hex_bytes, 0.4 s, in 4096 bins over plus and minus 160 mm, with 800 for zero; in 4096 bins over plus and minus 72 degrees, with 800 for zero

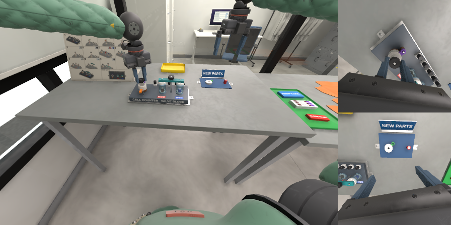R 280 165 595, 0 100 0, 99 0 17, 110. L -140 270 519, 0 100 0, 83 0 56, 29. Camera 1228, 0 69 72, 100 0 0

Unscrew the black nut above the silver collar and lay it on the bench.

8017FE8008008008000007FD7FF7FB8028006CFD23
